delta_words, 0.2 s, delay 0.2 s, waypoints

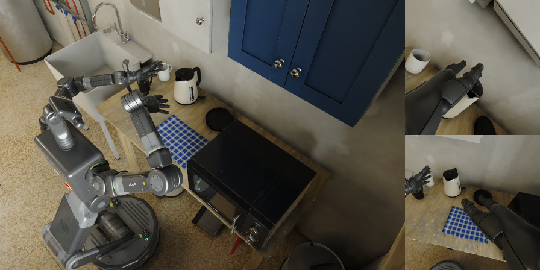R -258 954 865, -41 88 24, 76 18 63, 48, tips 68 88 87, 34 143 97, 6 157 97, -23 148 93, -49 123 83. L -244 1127 1286, 96 18 -21, -19 -14 -97, 47, tips 69 -87 86, 34 -143 97, 6 -157 98, -23 -147 95, -49 -124 82. Camera 2261, 0 80 61, 100 0 0

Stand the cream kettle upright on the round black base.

R left 53 up 29 away 89 tipaway 7 cw 19 tipleft 46 open 1t501500500i500503496m500500500r500500500l500500499 L right 0 tipaway 0i500498496m500500500r500499499l500500500
